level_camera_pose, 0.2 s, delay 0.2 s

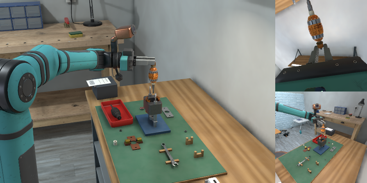R 53 422 1171, 100 2 -4, 4 0 100, 18. Camera 728, 0 43 90, 100 1 0
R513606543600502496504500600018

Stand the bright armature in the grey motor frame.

R513622543600504496504500600000
